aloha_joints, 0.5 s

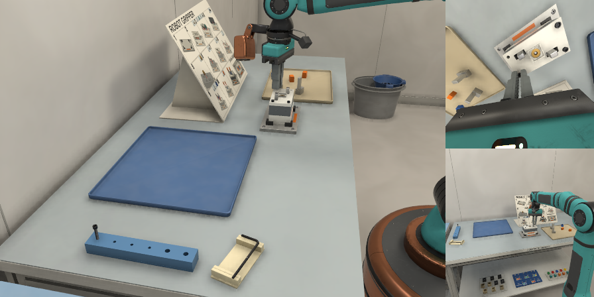R joints -14 -3 102 0 81 19, 611 133 90, 0 0 -100, 9 100 0, 7. Camera 254 1189 495, 39 -78 -48, -90 -44 -2
[-0.236, -0.052, 1.779, 0.002, 1.410, 0.328, 0.06]

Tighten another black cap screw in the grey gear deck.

[-0.237, -0.052, 1.780, 0.000, 1.408, 1.513, 0.00]
